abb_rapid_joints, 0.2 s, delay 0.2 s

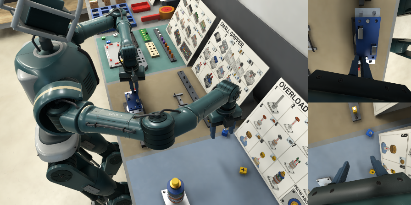R joints 98 39 -107 71 -81 80 -60, 567 -281 109, 0 -1 -100, 100 0 0, 63. L joints 83 34 -92 129 -98 90 -9, 309 90 90, 1 1 -100, -97 25 0, 8. Torso joints 411. Base. Camera 200 -889 938, 14 71 -69, 96 -26 -7
T_ROB_R: MoveAbsJ [97.6,39.4,-107.3,70.8,-80.6,80.3,-60.2], vmax, fine, tool0;
T_ROB_R: g_MoveTo 62.7;
T_ROB_L: MoveAbsJ [83.2,34.4,-91.6,129.3,-98.1,90.0,-9.2], vmax, fine, tool0;
T_ROB_L: g_MoveTo 8.3;
Set_torso [411.2];
Set_base [0.0,0.0,0.0];

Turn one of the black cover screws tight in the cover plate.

T_ROB_R: MoveAbsJ [97.5,39.5,-107.3,70.8,-80.6,80.2,-60.3], vmax, fine, tool0;
T_ROB_L: MoveAbsJ [85.6,33.8,-94.1,129.1,-97.6,86.9,-65.3], vmax, fine, tool0;
T_ROB_L: g_MoveTo 0.0;
Set_base [-0.1,0.0,0.0];
